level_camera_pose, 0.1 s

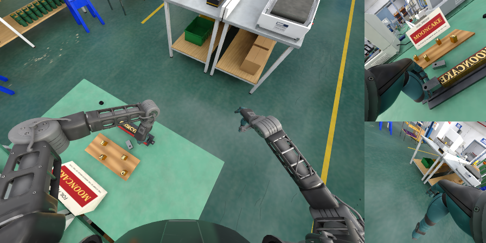R 330 664 263, 0 100 0, 0 0 100, 96, tips 15 -12 123, 21 106 124, 4 106 125, -13 107 122. L -223 702 176, -2 100 -1, 54 2 84, 21, tips 16 -28 124, 24 -64 125, 6 -63 125, -10 -43 56. Camera 1564, 0 93 36, 100 0 0
R583666316500600500500500600096t500500500i500500500m500500500r500500500 L444675294498600499554502584021t500500500i500500500m500500500r500500500

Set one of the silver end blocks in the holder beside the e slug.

R582666316500600500500500600096 L444677294497600499554502584006t501484495i499508498m500508497
